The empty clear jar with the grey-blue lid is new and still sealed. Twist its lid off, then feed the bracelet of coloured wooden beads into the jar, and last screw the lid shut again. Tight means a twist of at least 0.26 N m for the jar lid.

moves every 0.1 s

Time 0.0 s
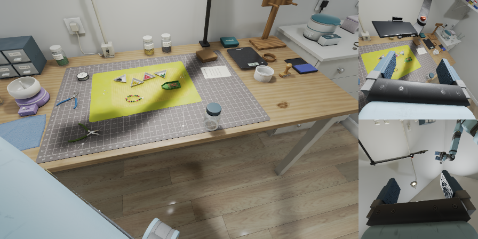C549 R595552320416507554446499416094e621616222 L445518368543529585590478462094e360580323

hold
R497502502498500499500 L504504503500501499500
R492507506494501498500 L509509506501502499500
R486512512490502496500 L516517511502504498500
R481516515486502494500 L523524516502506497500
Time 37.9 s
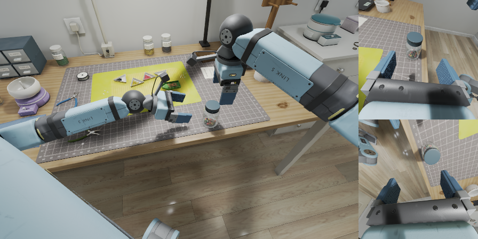C549 R534594361500600500494500600093e596565284 L507615365594531517518500402094e372604316

done
